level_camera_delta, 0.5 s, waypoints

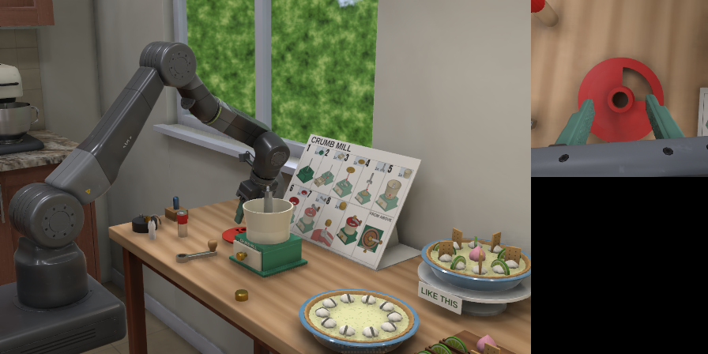R -52 570 1669, -31 91 29, 68 0 74, 60. Base. Camera 1500, 0 26 96, 100 0 0

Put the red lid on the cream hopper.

R492542507500500500491 B500500500
